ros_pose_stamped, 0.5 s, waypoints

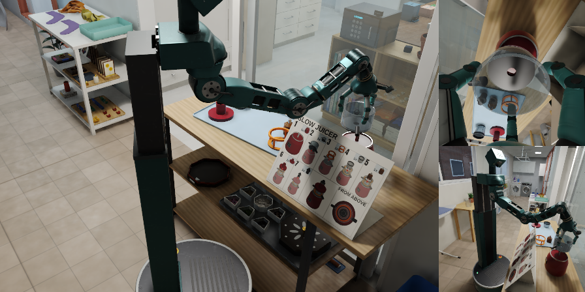R 685 103 260, 0 1 -100, -91 -41 0, 112, tips 0 -66 153, 56 32 152, -55 32 152. Base. Camera -55 -1209 1060, 12 82 -56, 99 -15 0
pose: {position: {x: 0.6850, y: 0.1030, z: 0.2600}, orientation: {x: -0.840, y: 0.542, z: 0.002, w: 0.002}}
gripper: {position: 0.1122}
thumb: {thumb_x: 0.0000, thumb_y: -0.0655, thumb_z: 0.1528}
index: {index_x: 0.0558, index_y: 0.0322, index_z: 0.1522}
middle: {middle_x: -0.0547, middle_y: 0.0316, middle_z: 0.1524}
base: {forward: 0.0000, left: 0.0000, turn_left: 0.000}

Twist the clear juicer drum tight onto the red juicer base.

pose: {position: {x: 0.6904, y: 0.0776, z: 0.2542}, orientation: {x: -0.810, y: 0.586, z: -0.001, w: -0.001}}
gripper: {position: 0.0973}
thumb: {thumb_x: 0.0000, thumb_y: -0.0337, thumb_z: 0.1508}
index: {index_x: 0.0128, index_y: 0.0057, index_z: 0.1432}
middle: {middle_x: -0.0122, middle_y: 0.0065, middle_z: 0.1434}
